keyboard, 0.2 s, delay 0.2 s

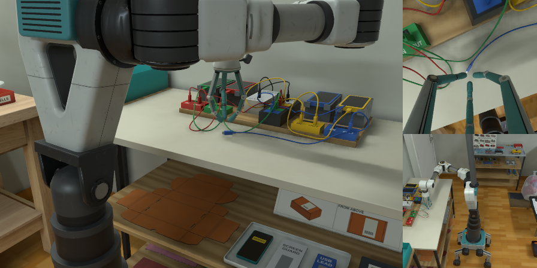R 71 344 1018, 0 100 0, 6 0 -100, 18, tips 0 -15 200, 13 7 199, -13 7 199. Base. Camera 403, 0 36 93, 100 0 0

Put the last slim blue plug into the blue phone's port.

> d3 f5 i2 x1
